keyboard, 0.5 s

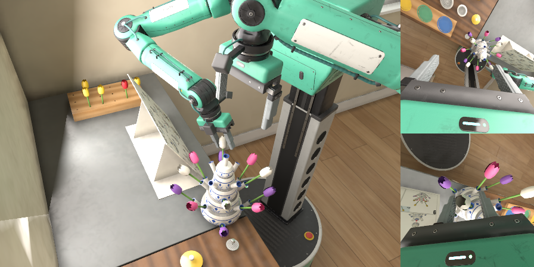R 101 860 857, 39 91 -15, 75 -40 -52, 46. L 92 443 545, -1 100 0, -68 -1 73, 110. Base. Camera 1862, 1 69 73, 100 -2 0

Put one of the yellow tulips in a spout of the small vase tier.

R> a7 r18 w3 z3
